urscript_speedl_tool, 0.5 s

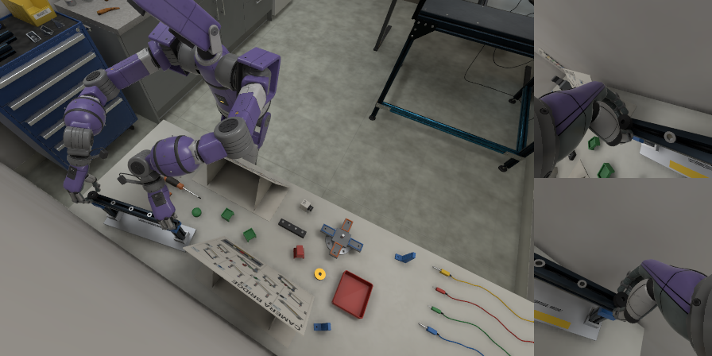R -628 856 448, -1 100 1, -42 1 -91, 30, tips 15 24 125, 24 69 125, 6 69 125, -10 43 56. L -336 855 351, 0 100 0, -43 0 90, 30, tips 15 -24 124, 24 -69 125, 7 -69 125, -10 -42 57. Base. Camera 1063, 1 85 52, 100 -1 0

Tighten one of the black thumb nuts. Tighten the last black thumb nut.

speedl(in_tool([-0.003, 0.001, -0.001, 0.01, 0.00, -1.72]), a=5) # right
rq_move(164) # right
set_thumb([0.001, 0.005, 0.000]) # right
set_index([0.000, 0.002, 0.000]) # right
set_middle([0.000, -0.001, 0.000]) # right
set_ring([0.000, -0.005, 0.021]) # right
speedl(in_tool([0.001, 0.000, -0.001, 0.00, 0.00, -1.73]), a=5) # left
rq_move(165) # left
set_thumb([-0.001, -0.002, 0.000]) # left
set_index([0.000, -0.002, 0.000]) # left
set_middle([-0.002, -0.002, 0.000]) # left
set_ring([0.000, 0.002, 0.019]) # left
set_base([0.000, 0.000, 0.000])
